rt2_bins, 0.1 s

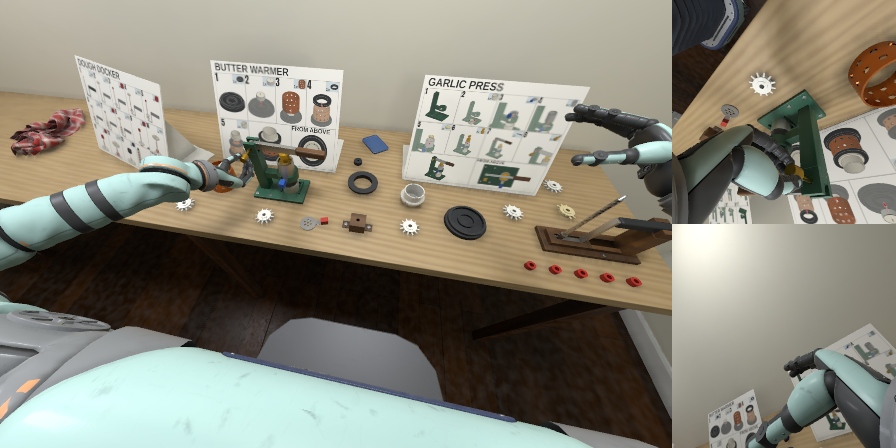R 410 -260 1270, 26 96 -10, 96 -25 11, 81, tips 13 -10 103, 18 89 104, 3 90 105. L 489 339 1069, 100 0 -2, 2 51 86, 10, tips 13 -27 105, 17 -51 106, 4 -48 105. Base. Camera 84 14 1457, 55 11 -83, 19 -98 -1

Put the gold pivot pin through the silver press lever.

0 128 128 128 128 128 128 0 128 128 128 128 128 128 128 128 128 130 128 128 128 128 128 255 128 128 128 128 128 128 128 128 128 128 128 128
